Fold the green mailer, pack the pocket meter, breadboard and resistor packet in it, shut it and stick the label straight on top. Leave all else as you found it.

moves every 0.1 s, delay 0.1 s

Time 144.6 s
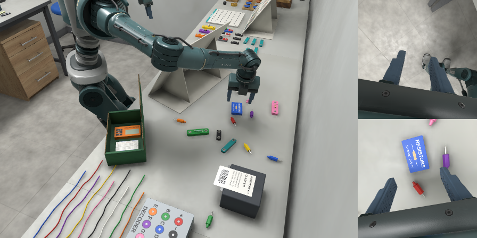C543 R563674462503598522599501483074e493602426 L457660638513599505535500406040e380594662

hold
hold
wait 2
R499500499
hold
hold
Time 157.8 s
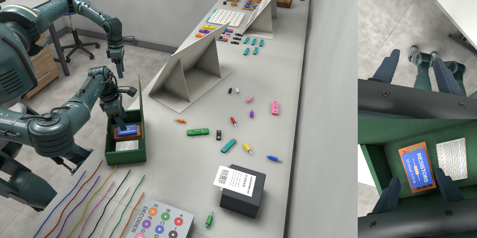C543 R448672430522598503514500401059e428611353 L435674505497598480518481403058e381611562

R464502470499500505500e491497471 L521487465478481519500
R476514479500500504500e493501482 L520487465478481519500
R490519490e496507490 L520486466478481519500
R500520497 L519484467478481519500
R502515499 L517479468478481519500
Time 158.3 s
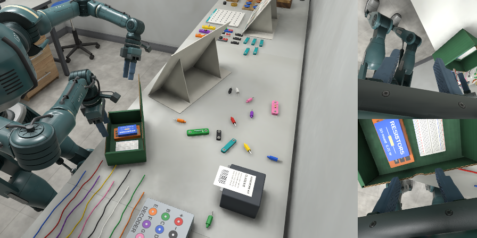C543 R436675420516599503514501401059e425612344 L445668488480581445555463425058e392613557

R501509500 L516477469478481519500e510505494
L516475470478481519500
L516474470478480519500
L515473470478480519500e498518499
L515472471478481519500e496524499
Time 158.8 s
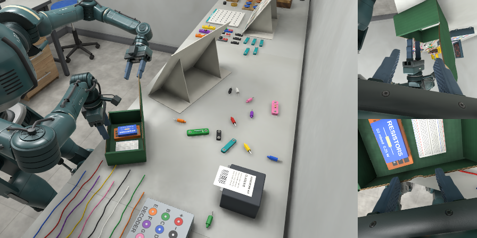C543 R436676420516599503514500401059e424613344 L454654471484542411590469470058e397619554

L515472470478481519500e495527498
L515473468479481519500e494529497
L515476466481483517500e498529493
L513482464485487513500e504527489
L510489464490492508500e509525485
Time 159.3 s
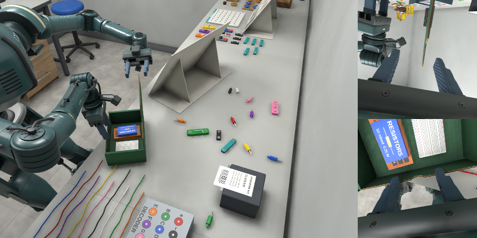C543 R436676420516599503514500401059e424613344 L461641456506508400600495505058e395631552

L507496467496496503500e511522483
L505499476e509516486
L503500489
hold
hold
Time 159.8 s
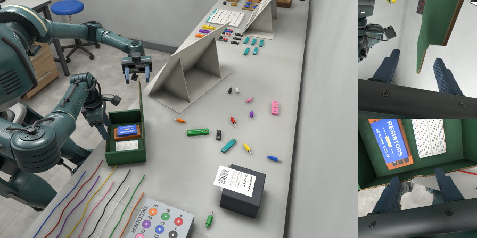C543 R436676420516599503514500401059e424613344 L464638442513500401599502513058e400640545

hold
hold
L501501500
L502501500
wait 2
L501501500
hold
L501501500500500500460
R500508500 L501501500500500500460
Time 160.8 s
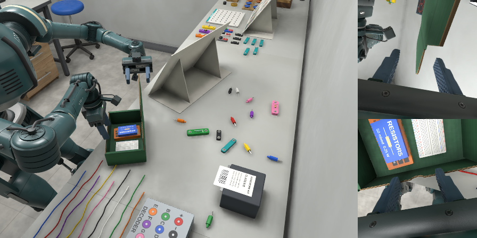C543 R436676420516599503514500401059e424613344 L464638442513500401599502513058e400640545

R500507500 L500501500500500498460
L498501500502500486460e495512497
L495502500504500472462e491523494
L493504500506500461500e489524493
L492506500506500456500e490519495
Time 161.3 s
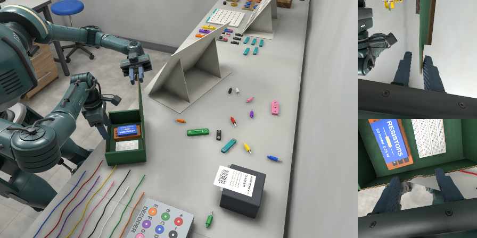C543 R436676420516599503514500401059e424613344 L463639442514500401596475513016e398645544

L492506499506501455500
L493508499507500454500
L495508499507500453500
L496510499507501453500
L497511499507501454500
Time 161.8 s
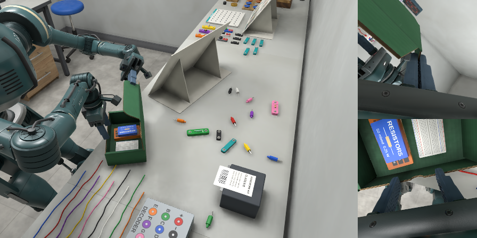C543 R436676420516599503514500401059e424613344 L459642442514500401547412507002e393654541

L498512499507501454500
L501512500507501454500e495515489
L502512500507501455500e496513488
L503511500506501462500e498511489
L503509500505501471500
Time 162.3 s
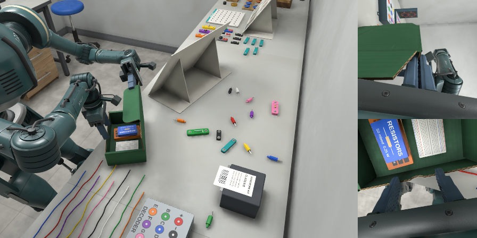C543 R436676420516599503514500401059e424613344 L458647442514499401468405496002e389663535

L502507500504501484500
L501504500502501498500
L499499500498501519500
L498495499495501538500
L499491500493501552500
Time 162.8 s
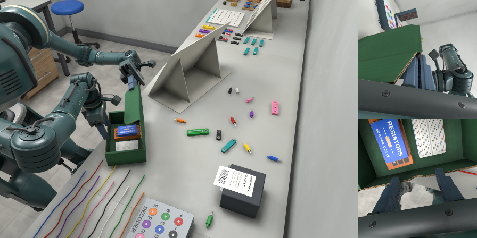C543 R436676420516599503514500401059e424613344 L458647442514499401473404497002e389664535

L500489500493501557500e509477517
L502489500493501552500e510477515
L502491500495501541500
L502495500497501524500
hold
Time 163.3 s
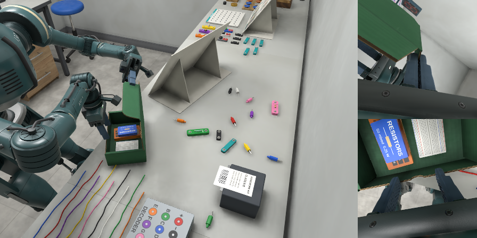C543 R436676420516599503514500401059e424613344 L459642442514500401548412507002e392655541

hold
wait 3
L500499499
hold
hold
L500500500500500500500
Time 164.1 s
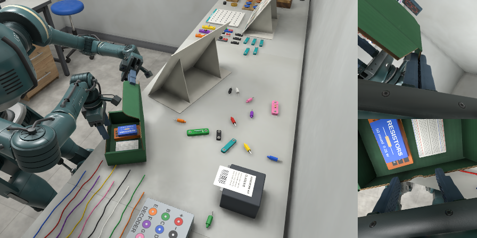C543 R436676420516599503513500401059e424613344 L459642442514500401549413507002e392655541

hold
R501507500 L501501500500500500514
L501501500
hold
hold
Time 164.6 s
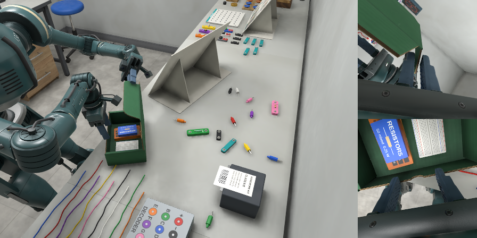C543 R436676420516599503513500401059e425613344 L458642442514500401549413507016e392655541

L500501503
L499500519501499503500
L498499536503497507500
L502498534506490519500
L507497521510484530500
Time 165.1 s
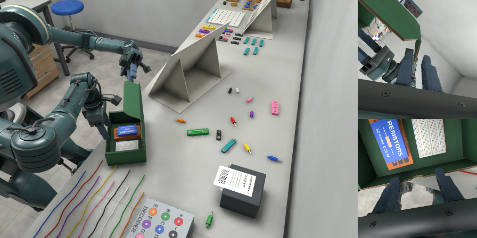C543 R436676420516599502513500401059e425613344 L458642451517504402555416506016e388652546

L511497512511482535500
L512498509511482534500
L513500508511481534500
L515504509511480535500
L516509509511480536500
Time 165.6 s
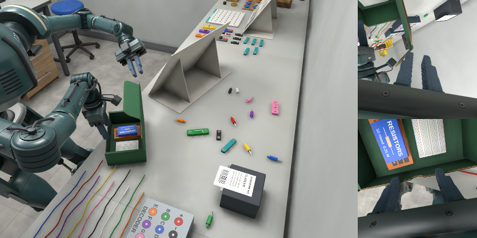C543 R436676420516599503513500401059e425613344 L463641457533539414590459516016e390629556

L517518508510481534500
L516525506509483530500e525490486
L510531503506490519500
L503530500
L499521499500499502500
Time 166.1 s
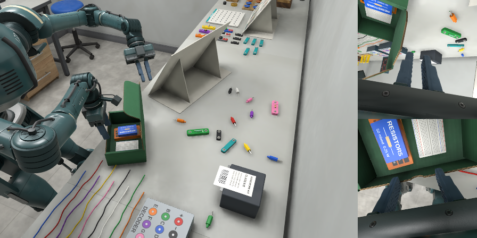C543 R436676420516599503513500401059e425613344 L470652460527567431593500537016e401623550

hold
L500501500500500500500
hold
L501500500500500500540
L501500500
hold
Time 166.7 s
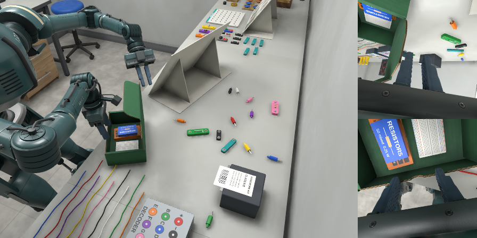C543 R436676420516599503513500401059e425613344 L469655459528567431593500537021e401625550

hold
hold
hold
hold
hold
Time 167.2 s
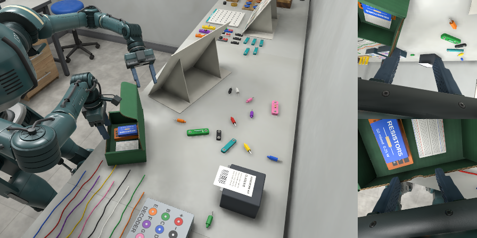C543 R436676420516599503513500401059e425613344 L469655460528567431593500537055e401625550

L500501499
L496501499
L491501498
L487501496500501500500
L485501493499502500500
L485502487497503499500
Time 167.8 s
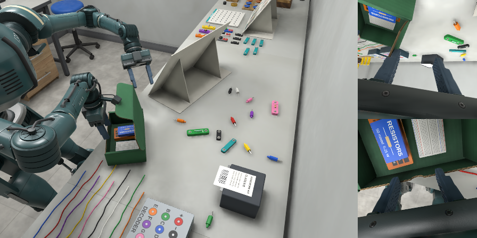C543 R436676420516599502513500401059e425613344 L465656459527567431593500536055e399624551

L486503480495505499500
L490504474493508498500
L496505470492510498500
L503505471492510498500
L506505472492509498500
